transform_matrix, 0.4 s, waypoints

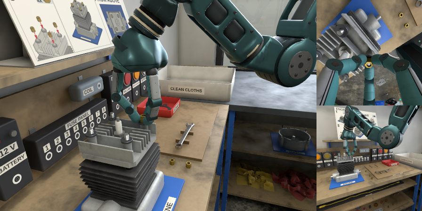R 358 332 1051, 0 0 -100, -77 -63 0, 12, tips 0 -14 153, 12 7 153, -13 8 152. Base. Camera 81 627 1231, 58 -72 -37, -79 -62 -4
matrix: 0.634 -0.774 -0.005 0.358 -0.774 -0.634 0.005 0.332 -0.007 0.000 -1.000 1.051; gripper: 0.012; thumb: 0.000 -0.014 0.153; index: 0.012 0.007 0.153; middle: -0.013 0.008 0.152
base: 0.000 0.000 0.000

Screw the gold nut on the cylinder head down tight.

matrix: 0.458 -0.889 -0.002 0.358 -0.889 -0.458 -0.003 0.332 0.002 0.004 -1.000 1.051; gripper: 0.000; thumb: 0.000 0.003 0.144; index: -0.010 -0.005 0.139; middle: 0.007 -0.004 0.140
